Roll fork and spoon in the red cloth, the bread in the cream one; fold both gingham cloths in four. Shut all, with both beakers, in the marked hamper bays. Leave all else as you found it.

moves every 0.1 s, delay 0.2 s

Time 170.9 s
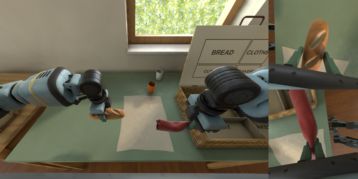C545 R555594293500600500500500400010e629553275 L465609313500600500500500600057e391556290 E500545

B499490500
B499490500
B499490500
B500489500
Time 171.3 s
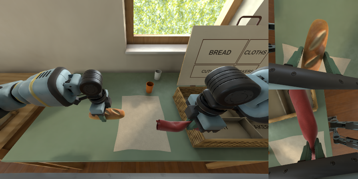C545 R555594293500600500500500400010e629553275 L465609313500600500500500600057e391556290 E500545

B500489500
B500490500
B499490499
B499490499
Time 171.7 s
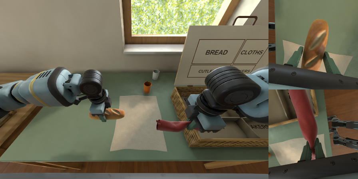C545 R555594293500600500500500400010e629553275 L465609313500600500500500600057e391556290 E500545

B499491500
B500492500
B500493500
B500494500
